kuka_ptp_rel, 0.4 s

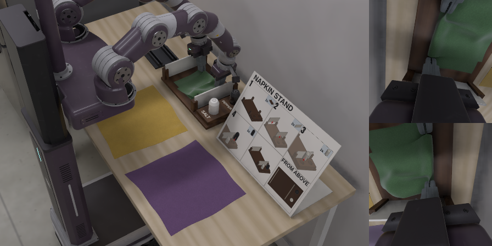R joints -6 63 23 57 19 39 -105, 544 -95 42, -4 20 -98, 100 10 -2, 2. L joints -13 58 39 42 17 40 -85, 543 31 42, 0 -20 -98, -100 -9 2, 2. Torso joints 788. Base. Camera -379 -1331 1404, 36 59 -72, 85 -52 0

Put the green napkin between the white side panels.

R: PTP_REL {A1 -0.03, A2 2.32, A3 -1.33, A4 -2.30, A5 -0.86, A6 1.35, A7 0.87}
R: GRIP(23.1)
L: PTP_REL {A1 0.23, A2 2.50, A3 -1.67, A4 -1.87, A5 0.01, A6 1.12, A7 -0.09}
L: GRIP(23.1)
